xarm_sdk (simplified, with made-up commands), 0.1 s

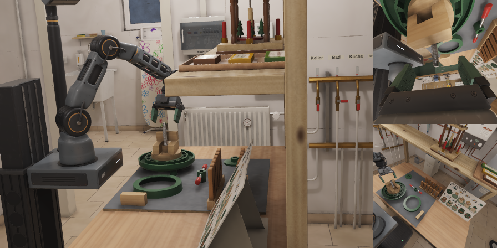R 376 210 224, -11 -56 -82, 98 -20 1, 94. Base. Camera 874 -1728 657, -20 95 -22, 98 19 -6
arm.set_servo_cartesian([375.5, 209.6, 224.5, 179.6, 34.6, 78.5])
arm.set_gripper_position(850)
base.move(0.0, 0.0, 0.0)

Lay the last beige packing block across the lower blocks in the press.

arm.set_servo_cartesian([375.2, 169.8, 218.5, 178.5, 32.7, 68.3])
arm.set_gripper_position(488)
